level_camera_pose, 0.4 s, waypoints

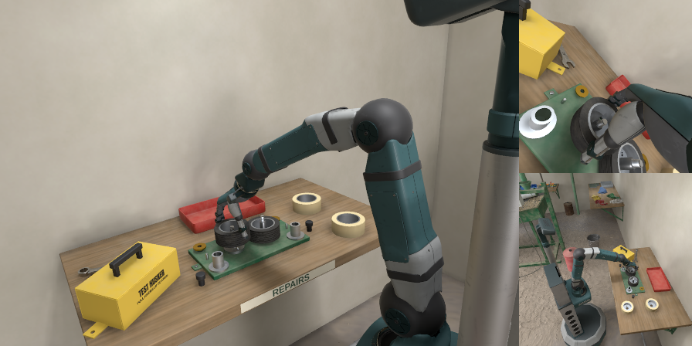R -113 503 963, 0 100 0, -68 0 73, 96, tips 15 -8 124, 21 105 124, 4 103 125. Base. Camera 1434, -2 34 94, 100 7 0
R472626491500600500432500573096t500500500i500500500m500500500 B500500500

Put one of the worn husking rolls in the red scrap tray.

R472617491500600500432500573082t501527503i499484504m501489501
